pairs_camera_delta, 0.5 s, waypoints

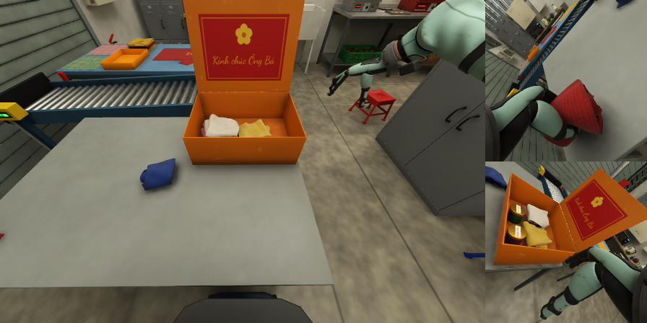R 308 -191 485, 0 64 77, -67 -57 47, 81, tips 13 -8 104, 18 86 105, 3 87 106. L -697 211 376, -1 64 77, 6 77 -64, 16, tips 13 -20 105, 18 -49 106, 4 -49 105. Base. Head 0 36. Camera 474, 0 -64 -77

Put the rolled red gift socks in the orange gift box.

R: thumb thumb_x=+0 thumb_y=+0 thumb_z=+0 index index_x=+0 index_y=+0 index_z=+0 | L: position x=+6 y=-35 z=-32 rotation rx=+0.0 ry=+0.1 rz=+0.0 grip=-15 thumb thumb_x=-1 thumb_y=-4 thumb_z=-1 index index_x=+0 index_y=+2 index_z=-1 middle middle_x=+0 middle_y=+1 middle_z=-1 | base forward=+0 left=+0 turn_left=+0.0
